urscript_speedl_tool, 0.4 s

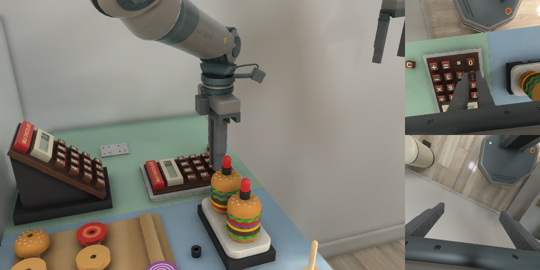R 573 259 1114, 0 100 0, -81 0 -58, 128. L 32 403 713, 0 100 0, 33 0 -95, 17. Base. Camera 460, 0 43 90, 100 0 0

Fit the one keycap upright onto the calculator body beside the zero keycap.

speedl(in_tool([0.000, 0.000, 0.000, 0.00, 0.00, 0.00]), a=5) # right
rq_move(0) # right
speedl(in_tool([0.001, 0.000, 0.000, -0.01, 0.00, 0.01]), a=5) # left
rq_move(255) # left
set_base([0.000, 0.000, 0.000])
